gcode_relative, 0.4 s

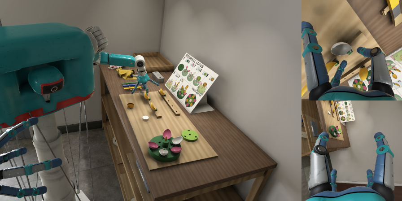R 490 -176 429, -7 97 -24, 92 15 37, 126, tips 0 -73 123, 72 0 123, 0 72 123, -72 0 123. L -52 699 71, 11 24 -96, -89 45 1, 39, tips 0 26 123, 96 0 109, 0 -26 123, -92 0 112. Base. Camera 863 -262 769, -58 64 -51, 71 70 8

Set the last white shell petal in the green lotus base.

T2 G91 G1 X-0.7 Y0.9 Z-7.2 A-0.2 B-0.2 C0.6 S39.6
